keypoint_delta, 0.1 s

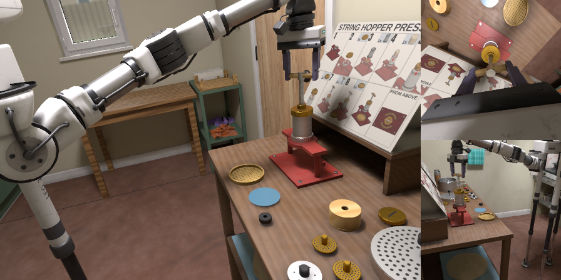R 222 180 764, 0 100 1, -81 0 58, 63. Base. Camera 467, -6 40 92, 99 15 0

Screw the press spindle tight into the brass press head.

R500496499512500491487500508
